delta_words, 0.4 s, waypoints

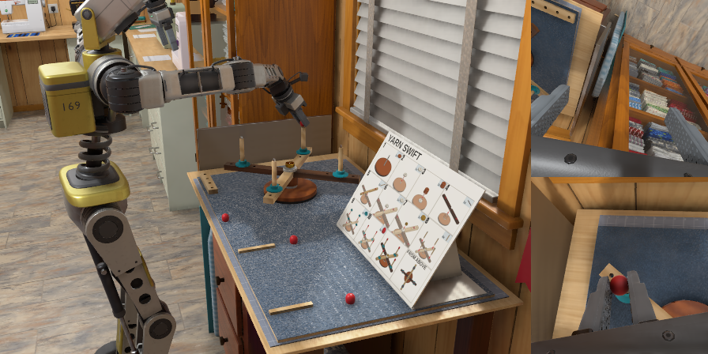R 110 579 1851, 48 81 32, 55 0 -83, 20. L -335 340 2002, 23 97 11, -43 0 90, 110. Base. Camera 778, -1 39 92, 100 2 0

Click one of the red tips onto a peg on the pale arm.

R down 9 near 1 tipaway 0 close 20 L right 0 B500500500
